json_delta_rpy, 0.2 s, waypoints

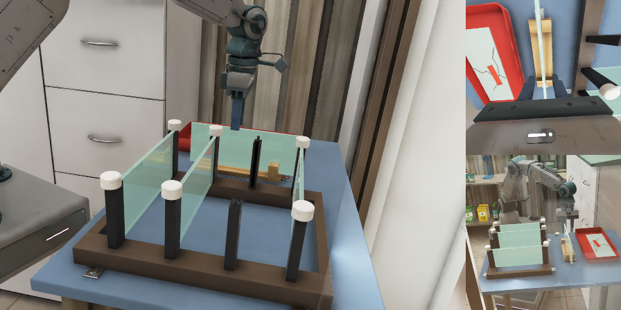R 371 485 127, -1 -1 -100, 33 -95 0, 36. Camera 741 -251 375, -42 83 -37, 87 48 8

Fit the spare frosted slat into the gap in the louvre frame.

{"arm": {"position": {"x": 17.6, "y": 4.9, "z": -35.1}, "rotation": {"roll": 0.1, "pitch": -0.1, "yaw": 0.0}, "grip": 0.22}}
